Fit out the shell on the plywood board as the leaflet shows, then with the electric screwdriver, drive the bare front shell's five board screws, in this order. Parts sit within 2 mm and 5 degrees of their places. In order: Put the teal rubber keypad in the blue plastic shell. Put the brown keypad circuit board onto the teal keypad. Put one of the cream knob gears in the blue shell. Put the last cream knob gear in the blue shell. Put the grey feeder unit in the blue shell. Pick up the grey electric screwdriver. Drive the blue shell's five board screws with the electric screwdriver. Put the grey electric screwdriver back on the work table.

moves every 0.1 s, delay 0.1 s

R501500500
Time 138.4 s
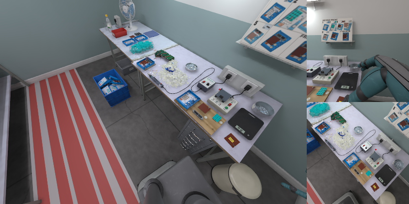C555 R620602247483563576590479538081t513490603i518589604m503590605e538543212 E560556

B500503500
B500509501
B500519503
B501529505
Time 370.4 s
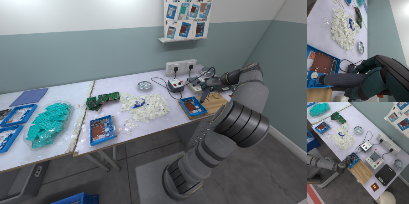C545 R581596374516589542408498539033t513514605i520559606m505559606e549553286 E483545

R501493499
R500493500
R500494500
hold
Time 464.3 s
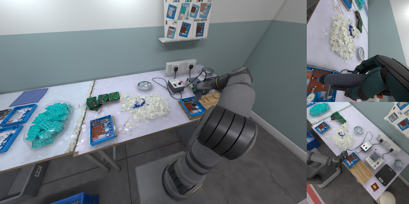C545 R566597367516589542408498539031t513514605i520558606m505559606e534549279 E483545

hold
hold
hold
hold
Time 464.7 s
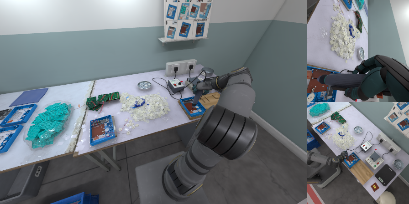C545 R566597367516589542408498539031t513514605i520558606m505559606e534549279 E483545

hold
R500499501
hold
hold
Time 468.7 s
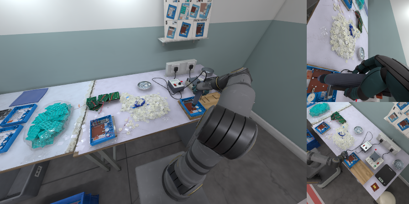C545 R566597367516589542408498539032t514514605i520559605m505558605e535549279 E483545

Rt499510499i499495499
hold
hold
hold
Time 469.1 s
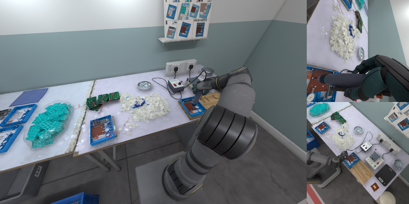C545 R566597367516589542408498539033t513513605i521559606m505559606e535549279 E483545

R500499500499500500500
R499498501499500499500t500511498i499494499
R499498502m500495498
R499498502499500498500
R500499502499500499500
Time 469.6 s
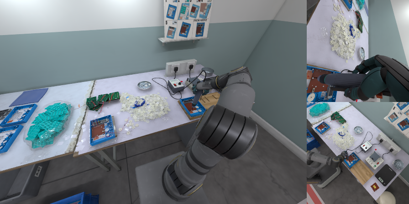C545 R566597367517589541408499539033t513514605i521559606m505559606e535549279 E483545

hold
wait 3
R499499500
hold
R498499500
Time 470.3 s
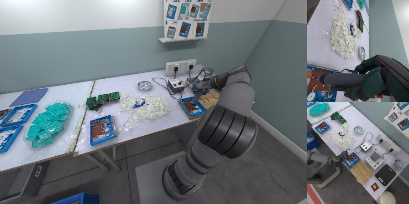C545 R566597367518590541408500539033t513514605i521559606m505559606e535549279 E483545

hold
hold
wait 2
R501499502
hold
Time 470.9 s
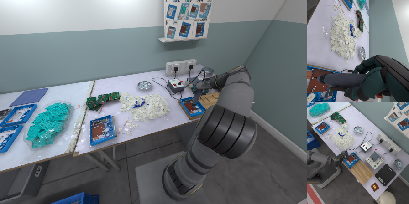C545 R566597367518590541408500539033t513514605i521559606m505559606e535549279 E483545

hold
R500499501
hold
Rt499511498
hold
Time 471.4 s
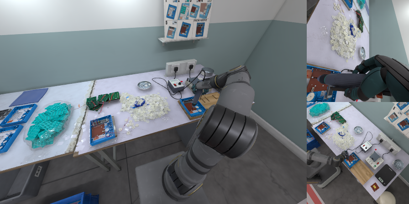C545 R566597368518590541408500539032t513514605i521559606m505559606e535549280 E483545

hold
R499499500
R499499499
hold
hold
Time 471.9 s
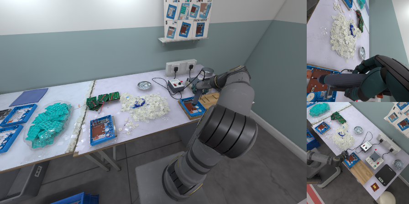C545 R566597368518590541408500539032t513514605i521559606m505559606e535549280 E483545

hold
hold
hold
hold
R499498500
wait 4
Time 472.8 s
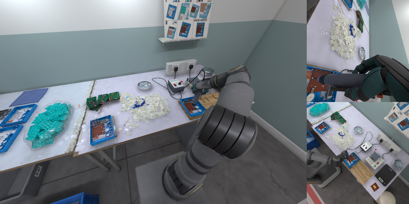C545 R565597368518590541408500539032t513514605i521559606m505559606e535549279 E483545

R500499500
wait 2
R500500500
R500502500
R500503500
R500503500
R499502500
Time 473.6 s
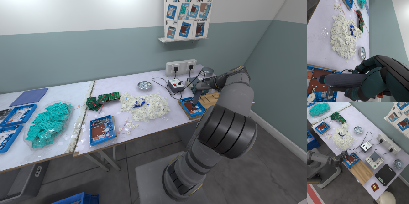C545 R566598367518590541408500539032t513514605i521559606m505559606e535549279 E483545

R499502500
hold
hold
R501501501
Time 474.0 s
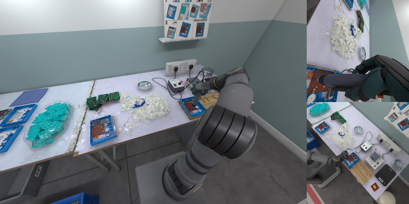C545 R565599367518590541408500539032t512514605i521559606m505559606e535549279 E483545

hold
hold
Rt502511499
hold
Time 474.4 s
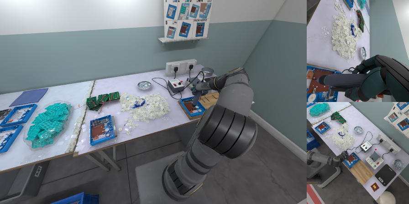C545 R566599368518590541408500539032t512514605i521559606m505559606e535549279 E483545

Rt502512498i498493498m500494498
R499497500t501513498
R499495500
R499494500
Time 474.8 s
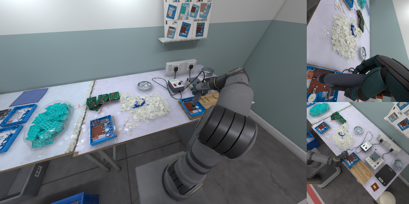C545 R565599368518590541408500539032t514514605i520559605m505559606e535549279 E483545

R500494500
hold
hold
hold
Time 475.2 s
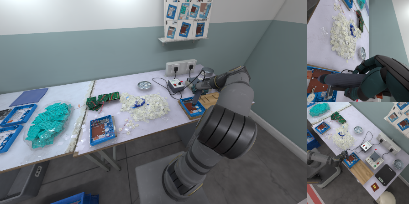C545 R565597367518590541408500539032t514514605i520559605m505559606e535549279 E483545

hold
Rt499513498
hold
hold
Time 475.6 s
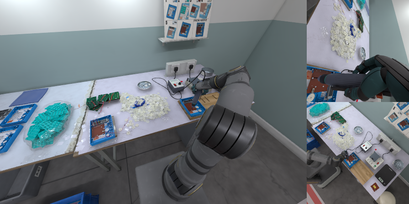C545 R565597367518590541408500539032t513514605i520559605m505559606e535549279 E483545

hold
hold
hold
hold
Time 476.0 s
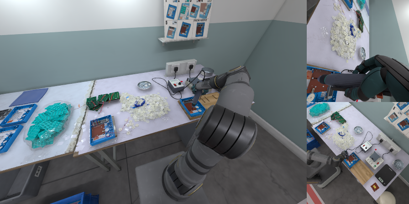C545 R565597367518590541408500539032t513514605i520559605m505559606e535549279 E483545

hold
R501499500
hold
hold
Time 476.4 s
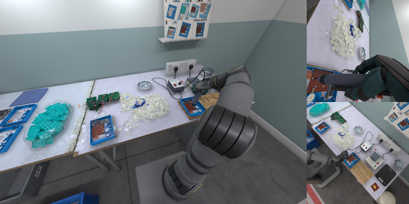C545 R566597367518590541408500539032t513514605i520559605m505559606e535549279 E483545

hold
hold
hold
hold
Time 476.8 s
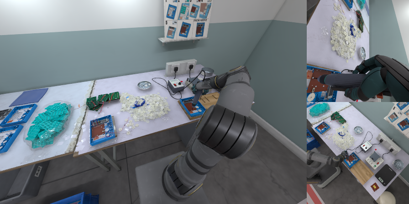C545 R566597367518590541408500539032t513514605i520559605m505559606e535549279 E483545

hold
hold
hold
R499500500
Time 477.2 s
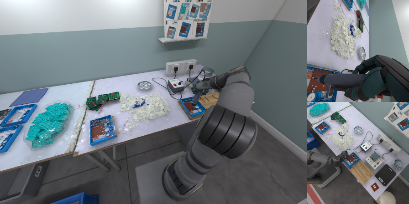C545 R566598367518590541408500539032t513514605i520559605m505559606e535549279 E483545

hold
hold
hold
hold
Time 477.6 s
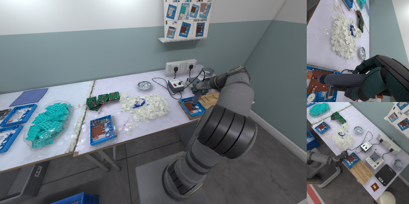C545 R566598367518590541408500539032t513514605i520559605m505559606e535549279 E483545

hold
hold
hold
hold
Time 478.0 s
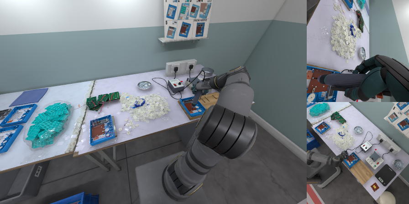C545 R565598367518590541408500539032t513514605i520559605m505559606e535549279 E483545

hold
hold
hold
R500500500
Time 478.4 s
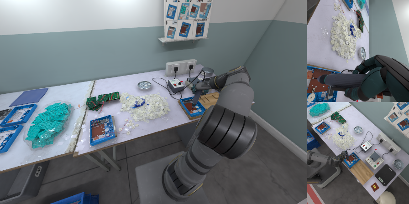C545 R565598367518590541408500539032t513514605i520559605m505559606e535549279 E483545

hold
R500501500
hold
R500501500
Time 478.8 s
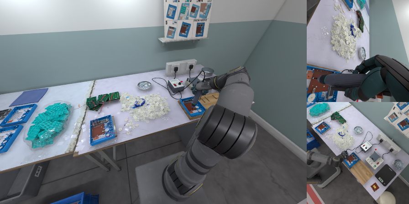C545 R566598367518590541408500539032t513514605i520559605m505559606e535549279 E483545

hold
R500501500
hold
hold
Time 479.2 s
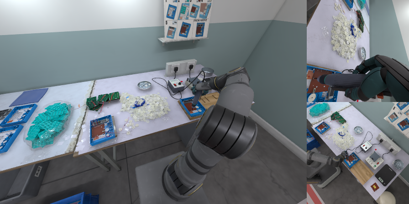C545 R566599367518590541408500539032t512514605i520558605m505559605e535549279 E483545

hold
hold
hold
hold
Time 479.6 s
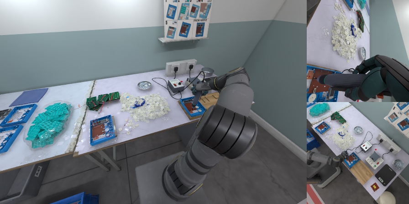C545 R566599367518590541408500539032t512514605i520558605m505559605e535549279 E483545

hold
hold
hold
hold
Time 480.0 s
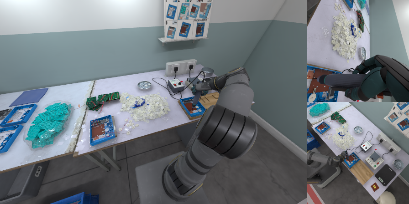C545 R566599367518590541408500539032t512514605i520558605m505559605e535549279 E483545

hold
hold
R500496501
R499494501
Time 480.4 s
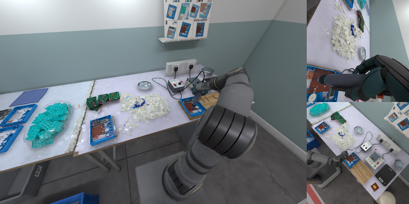C545 R566599367518590541408500539032t512514605i520558605m505559605e535549279 E483545

R499494500
R499496500
hold
hold
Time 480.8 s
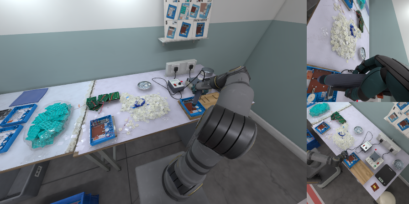C545 R565598367518590541408500539032t512514605i520558605m505559605e535549279 E483545

hold
Rt501515498m500493498
Rt502520496i499490498m500490497
Rt502521495m500490496
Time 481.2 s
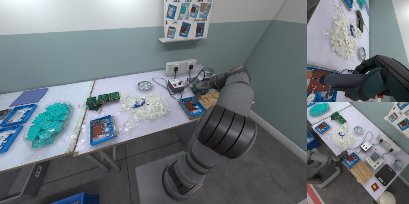C545 R565598367518590541408500539032t512514605i520558605m505559606e535549279 E483545

hold
hold
Rt500519496
Rt500517497
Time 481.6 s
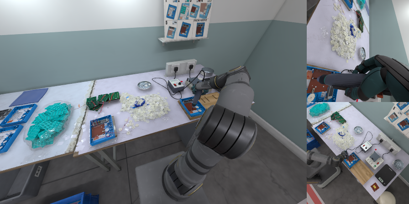C545 R565598367518590541408500539031t513515605i521558606m505558605e535549279 E483545

Ri498491498m500491497
Rt500516497m500492497
Ri499492498
Rt501516497
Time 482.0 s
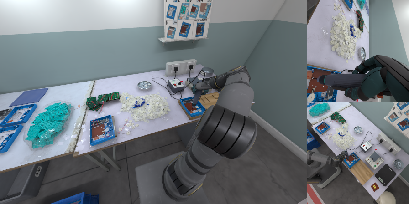C545 R565598367518590541408500539031t513514605i520558606m506558605e535549279 E483545

hold
Rt501515497
hold
hold
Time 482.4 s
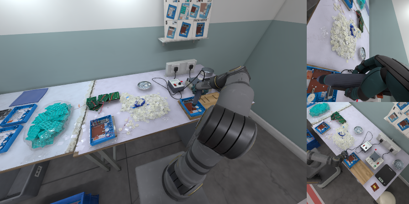C545 R565598367518590541408500539031t513514605i521558606m506558605e535549279 E483545

hold
hold
hold
hold
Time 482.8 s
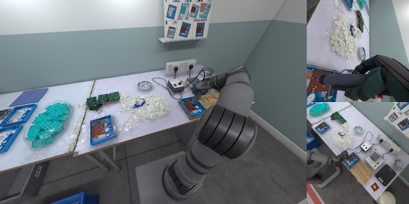C545 R565598367518590541408500539031t513514605i521558606m506558605e535549279 E483545

hold
hold
hold
hold
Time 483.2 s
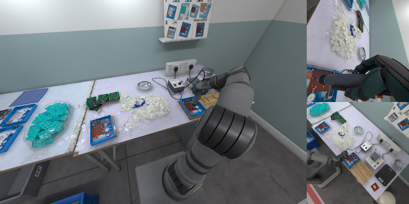C545 R565598367518590541408500539031t513514605i521558606m506558605e535549279 E483545

hold
hold
hold
hold
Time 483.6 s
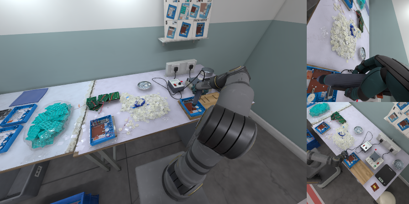C545 R565598367518590541408500539031t513514605i521558606m506558605e535549279 E483545

hold
hold
hold
hold
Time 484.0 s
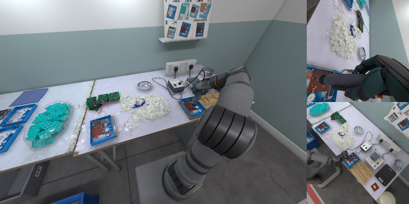C545 R565598367518590541408500539031t513514605i521558606m506558605e535549279 E483545

hold
hold
hold
hold
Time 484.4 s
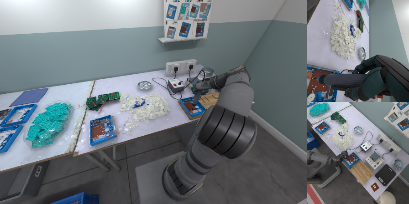C545 R565598367518590541408500539031t513514605i521558606m506558605e535549279 E483545

hold
hold
hold
hold
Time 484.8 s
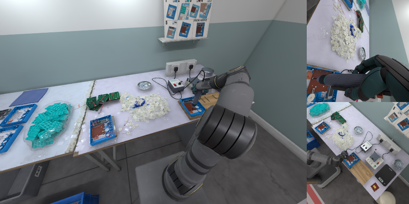C545 R565598367518590541408500539031t513514605i521558606m506558605e535549279 E483545

hold
hold
hold
hold
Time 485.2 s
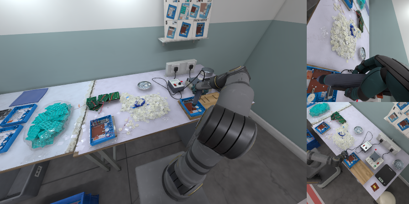C545 R565598367518590541408500539031t513514605i521558606m506558605e535549279 E483545

hold
hold
hold
hold
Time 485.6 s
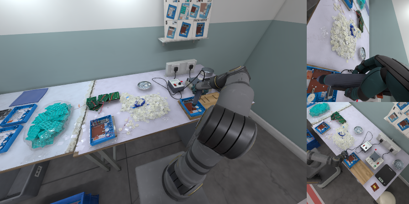C545 R565598367518590541408500539031t513514605i521558606m506558605e535549279 E483545

hold
R500499501
R499500502t502515497m500493497
hold
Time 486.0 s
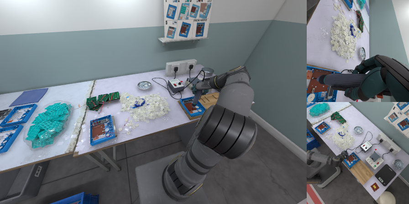C545 R565598367518590541408500539031t513514605i521558606m506558605e535549279 E483545

hold
R500499500
hold
hold
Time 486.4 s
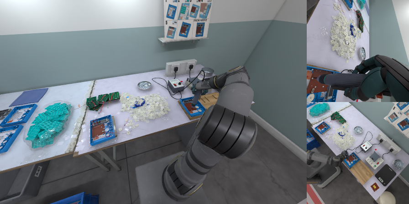C545 R565598368518590541408500539031t514514605i521558606m506558605e535549279 E483545

hold
hold
hold
hold
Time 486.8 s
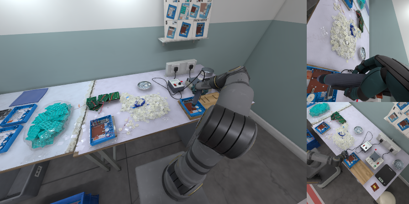C545 R565598368518590541408500539031t514514605i521558606m506558605e535549279 E483545

hold
R501499501
hold
hold
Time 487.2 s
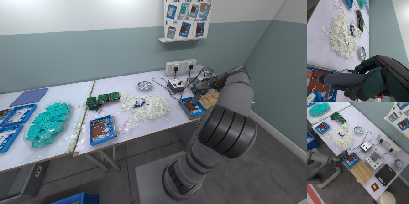C545 R565598368518590541408500539031t514514605i521558606m506558605e535549279 E483545

hold
Rt500515498i498492498
hold
hold
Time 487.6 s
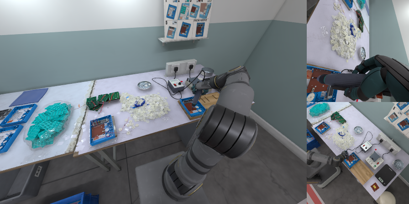C545 R566598368518590541408500539032t514514605i521558606m506558605e535549280 E483545

hold
hold
hold
hold
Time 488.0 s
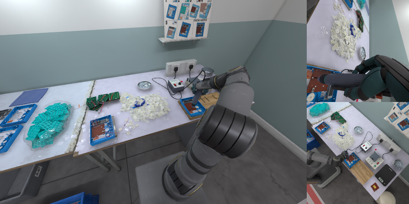C545 R566598368518590541408500539032t514514605i520558606m506558605e535549280 E483545

hold
hold
Rt499516497
hold
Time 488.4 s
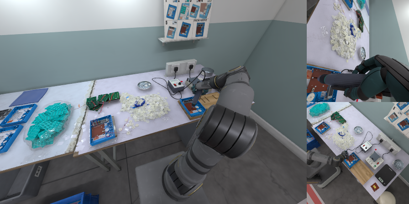C545 R566598368518590541408500539032t514514605i520558606m506558605e535549280 E483545

hold
hold
hold
hold
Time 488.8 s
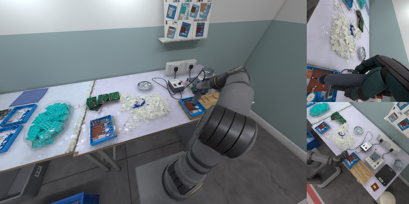C545 R566598368518590541408500539032t513514605i520558606m506558605e535549280 E483545

hold
R500499499
R500499498
hold
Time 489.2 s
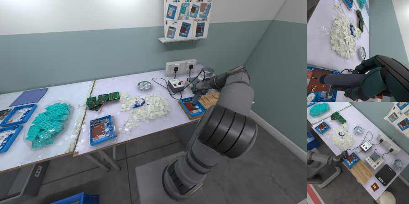C545 R566598368518590541408500539032t513514605i520558606m506558605e535549280 E483545

hold
hold
hold
hold
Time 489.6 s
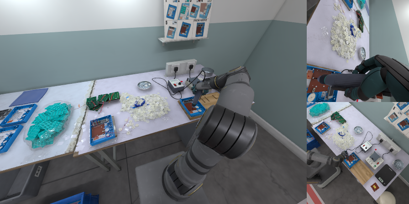C545 R566598367518590541408500539032t513514605i520558606m506558605e535549279 E483545

hold
hold
hold
hold
